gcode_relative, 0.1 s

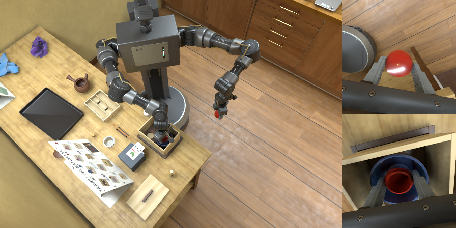R 585 -8 61, 0 0 -100, 65 -76 0, 53. L 486 358 64, 0 0 -100, 100 2 0, 53. Base. Camera 1164 4 1453, -47 4 -88, 17 98 -5

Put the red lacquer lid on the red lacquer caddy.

T1 G91 G1 X-0.1 Y0.1 Z-1.6 A0.0 B0.0 C0.0 S49.7
T2 G91 G1 X0.0 Y0.0 Z0.0 A0.0 B0.0 C0.0 S49.0
